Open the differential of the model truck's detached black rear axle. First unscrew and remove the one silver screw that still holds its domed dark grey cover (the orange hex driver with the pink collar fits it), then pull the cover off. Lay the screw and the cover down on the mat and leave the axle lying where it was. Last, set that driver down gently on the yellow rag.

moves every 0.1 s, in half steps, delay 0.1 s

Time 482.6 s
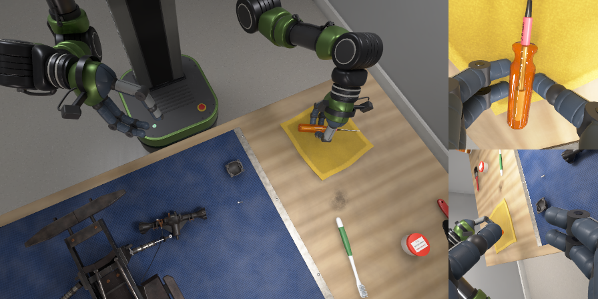C568 R471622313575556465437576487040t500471645i512528647m488528647e408664392 L577667333499600500500500400016t500515644i512482646m488482646e534647416

L512538506499494497500
L504530502
R499500502499500497500 L499522502
L499516502
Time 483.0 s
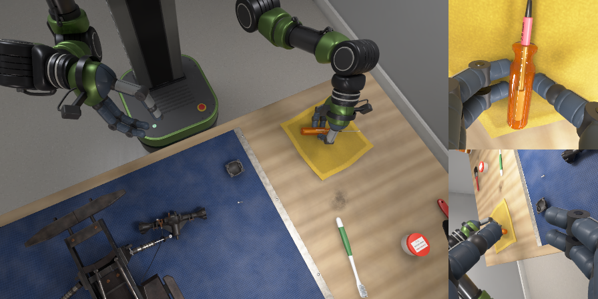C568 R471622313575556465437576486040t500471645i512528647m488528647e408664392 L579674334500600500504500400016t500515644i512482646m488482646e534649419

hold
L499504502
Lt500472484i500524490m500523490
hold
R499498502 L499500502
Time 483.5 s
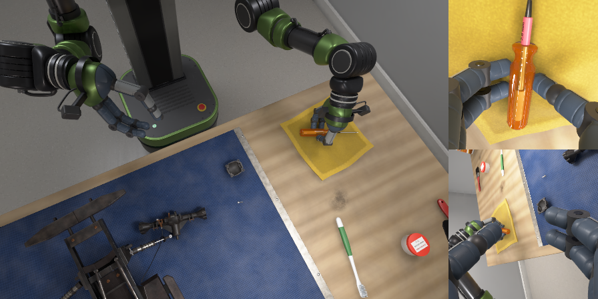C568 R471623313576555465438577486040t500471645i512528647m488528647e408664393 L579675334500600500504500400016t500515644i512482646m488482646e534649420

hold
hold
Lt500476487i500521492m500520492
L499500502t500491496i500508497m500508497
Lt500509501i500494500m500494500
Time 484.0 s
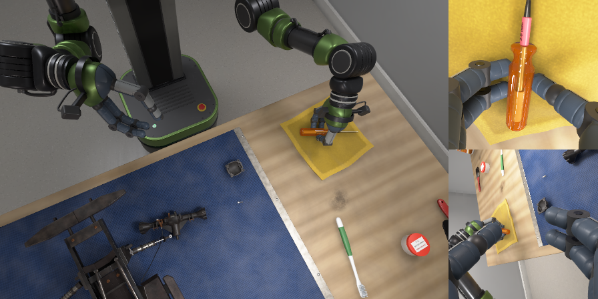C568 R471623313576555465438577486040t500471645i512528647m488528647e408664393 L579675334500600500504500400015t500514644i512482646m488482646e534649420

Lt500515502i500489501m500489501
Lt500516502i500487501m500487501
Lt500515501i500487501m500488501
Lt500511501i500490501m500490501
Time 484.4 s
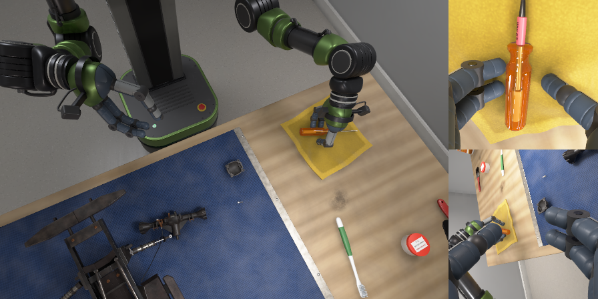C568 R471623313576555465438577486040t500471645i512528647m488528647e408664393 L579675334500600500504500400033t500525645i512476646m488476646e534649420

Li500492501
Lt500502500i500497500m500497500
Lt500491498i500506499m500506499
Lt500482495i500513497m500514497
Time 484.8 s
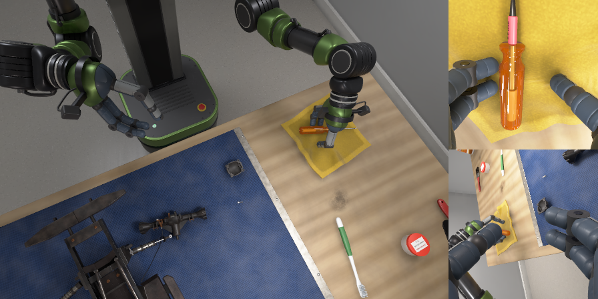C568 R471623313576555465438577486040t500471645i512528647m488528647e408664393 L579675334500600500504500400047t500534645i512470646m488469646e534649420

Lt500474491i500520495m500520495
Lt500480494
Lt500492499i500508499m500508499
Lt500500502i500503501m500502501
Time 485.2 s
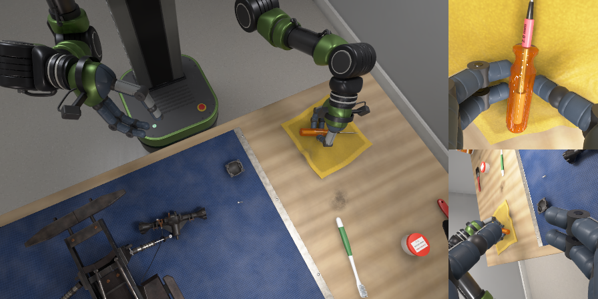C568 R471623313576555465438577486040t500471645i512528647m488528647e408664393 L579676334500600500504500400016t500515640i512483643m488482643e533650420

Lt500506503i500498502m500498502
L497498501t500507503i500497502m500497502
hold
hold
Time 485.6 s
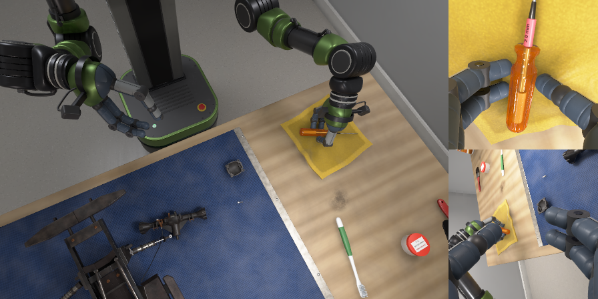C568 R471622313576555465438577486040t500471645i512528647m488528647e408664393 L579675334500600500504500400023t500521644i512482646m488481646e533649420

Lt500501501
hold
hold
hold
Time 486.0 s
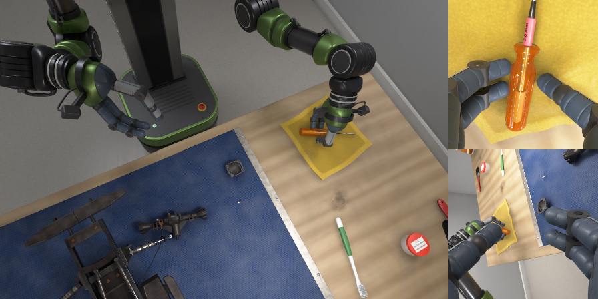C568 R471623313576555465438577486040t500471645i512528647m488528647e408664393 L579675334500600500504500400024t500522645i512481646m488480646e533649420

L499494502i500499500
L499486502
L499472502
L499454502
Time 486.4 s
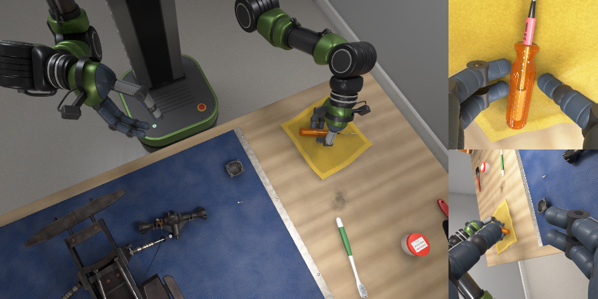C568 R471623313576555465438577486040t500471645i512528647m488528647e408664393 L579674334500600500504500400025t500522645i512480646m488480646e534649419

L499432502t500508500i500491500m500491500
L499414502
L499404502
L499406502
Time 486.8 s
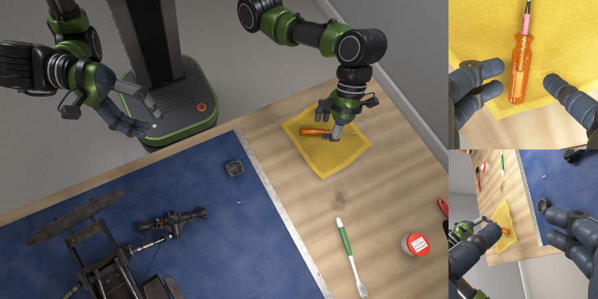C568 R471623313576555465438577486040t500471645i512528647m488528647e408664393 L579665334500600500504500400036t500527645i512475646m488474646e535647417

L499424502
L499444502
L499466502
hold
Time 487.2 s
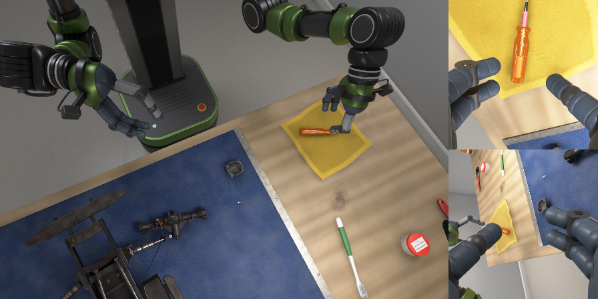C568 R471623313576555465438577486040t500471645i512528647m488528647e408664393 L579651334501600499504499400042t500530645i512471646m488471646e538643413

L499494502
hold
hold
hold
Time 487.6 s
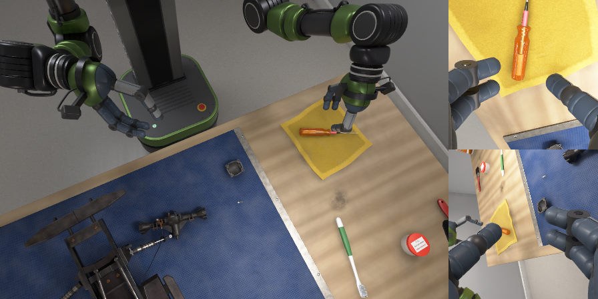C568 R471623313576555465438577486040t500471645i512528647m488528647e408664393 L579650334500600500504500400042t500530645i512471646m488471646e538642412

hold
hold
hold
hold
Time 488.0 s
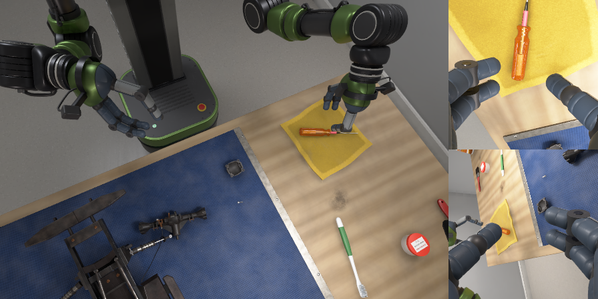C568 R471623313576555465438577486040t500471645i512528647m488528647e408664393 L579650334500600500504500400042t500530645i512471646m488471646e538642412

hold
hold
hold
hold
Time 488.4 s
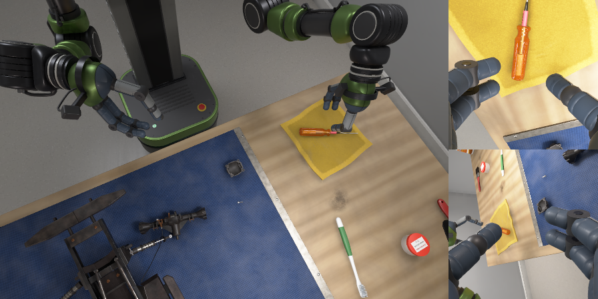C568 R471623313576555465438577486040t500471645i512528647m488528647e408664393 L579650334500600500504500400042t500530645i512471646m488471646e538642412

done
